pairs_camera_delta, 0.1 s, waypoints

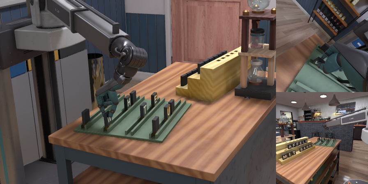R -102 76 1605, 10 95 31, -92 -3 38, 0, tips 16 41 121, 16 64 122, 6 34 78, -8 28 67, -17 31 58. Camera 664, -5 -94 -33

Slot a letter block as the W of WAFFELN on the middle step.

position x=+0 y=-37 z=-11 rotation rx=+0.0 ry=+0.3 rz=+0.2 grip=+1 thumb thumb_x=+1 thumb_y=+14 thumb_z=-6 index index_x=+2 index_y=-12 index_z=-3 middle middle_x=+1 middle_y=-1 middle_z=-6 ring ring_x=+0 ring_y=+0 ring_z=-4 little little_x=+1 little_y=+0 little_z=+0
